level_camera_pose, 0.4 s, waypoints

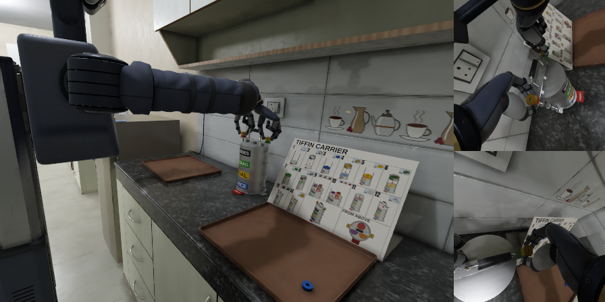R 178 160 949, 0 100 0, 100 0 -8, 20, tips 15 29 124, 24 64 125, 6 63 125, -10 43 56, -22 42 51. L 85 160 1075, 0 100 0, -96 0 28, 20, tips 15 -29 124, 24 -64 125, 6 -64 125, -10 -43 56, -22 -42 51. Base. Camera 426, 1 23 97, 100 -4 0
R545540487500600500600500492020t500500500i500500500m500500500r500500500l500500500 L521540519500600500404500528020t500500500i500500500m500500500r500500500l500500500 B500500500

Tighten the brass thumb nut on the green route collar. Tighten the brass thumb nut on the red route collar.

R544540487500600500599500514025t500497500i500503500m500503500 L521540519500600500404500526025t500503500i500497500m500497500l501500500
